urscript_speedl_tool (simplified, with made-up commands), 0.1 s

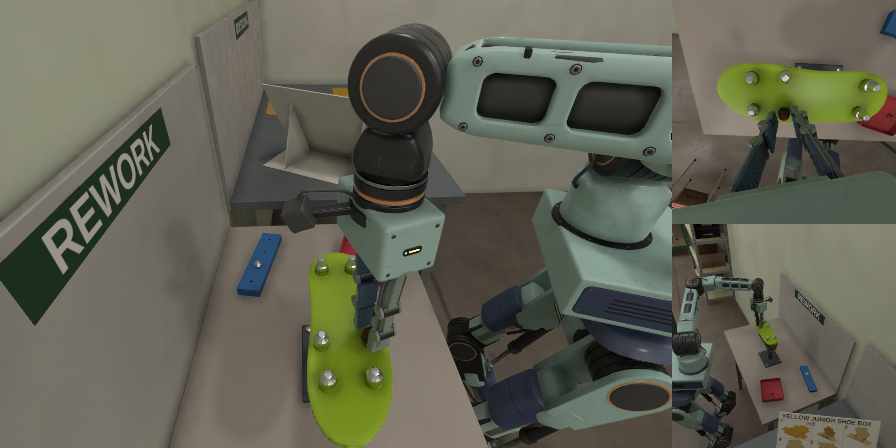R 51 341 270, 0 100 0, -39 0 92, 25. Base. Camera 576, 1 58 81, 100 -2 0

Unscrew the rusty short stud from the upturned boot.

speedl(in_tool([0.000, 0.000, 0.000, 0.00, 0.00, 0.00]), a=5)
rq_move(233)
set_base([0.000, 0.000, 0.00])
